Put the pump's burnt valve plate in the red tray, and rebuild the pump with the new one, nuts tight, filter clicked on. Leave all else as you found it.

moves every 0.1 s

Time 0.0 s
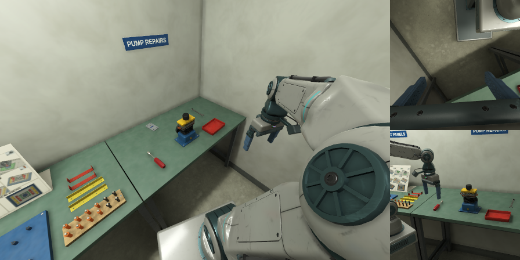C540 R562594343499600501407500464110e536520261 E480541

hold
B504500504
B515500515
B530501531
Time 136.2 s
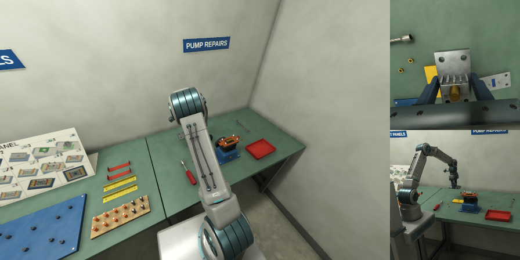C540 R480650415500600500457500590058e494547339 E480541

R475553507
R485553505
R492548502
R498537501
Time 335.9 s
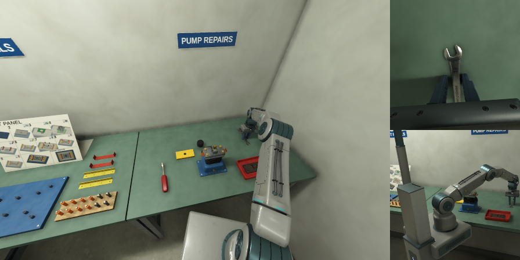C542 R592676424500600500402500478026e577585344 E511543

hold
R500501500
hold
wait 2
R500488500
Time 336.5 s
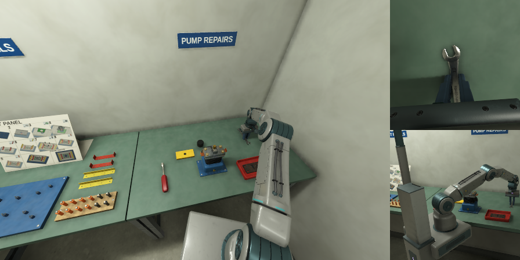C542 R592676424500600500402500478013e577585344 E511543

R499473499
R497454497
R493445493
R488441489
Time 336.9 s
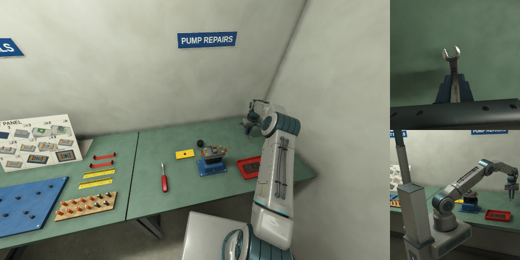C542 R590658422500600500402500478013e575575340 E511543

R483442483e494456478
R477446477
R473451472
R468458467
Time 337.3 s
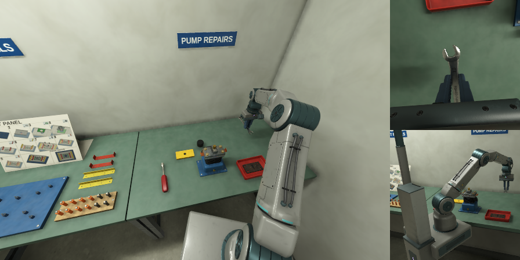C542 R581637412500600500402500478013e572556330 E511543

R464464464
R461470461
R460474459
R458479458500497500500
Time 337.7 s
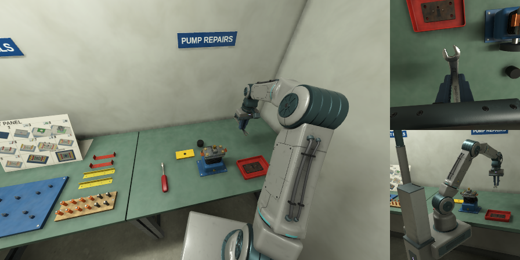C542 R566625396500600500402500478013e564539315 E511543

R457483457500492500500
R457487457499476501500
R458489458499461501500
R461492460499451501500
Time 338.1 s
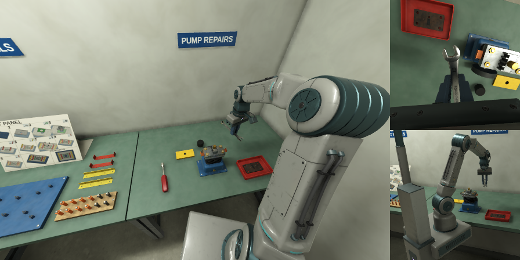C542 R549620379500600500418500443013e557528300 E511543

R463494463499447500500
R466496465500447500500
R468498467500447500500
R469498467500447501500
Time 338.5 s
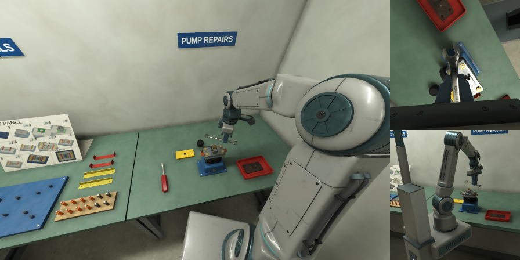C542 R535619364500600501479501402013e552522288 E511543

R468499468499446500500
R468499468499446500500
R467500468499447500500
R467503467500447501500
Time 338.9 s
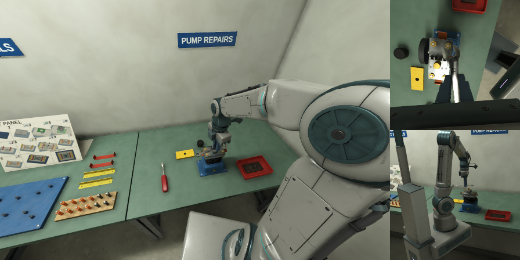C542 R522619351501600500551500414013e547520278 E511543

R468509467500448501500
R473522471500451501500
R480533479499456500500
R488534488499467500500
